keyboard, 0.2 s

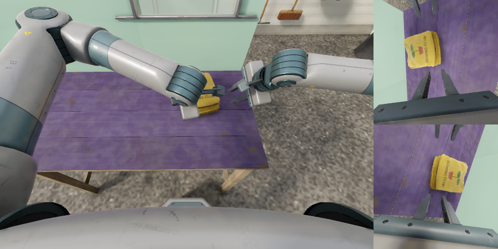R 183 474 430, -22 86 45, -21 -50 84, 35. L -4 473 384, -1 86 50, 21 50 -84, 35. Base. Head 0 58. Camera 651, 0 85 53, 100 0 0

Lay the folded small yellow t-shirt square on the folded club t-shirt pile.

R> d10 r19 s5 k3 l1 L> a6 r20 s9 k4 l1
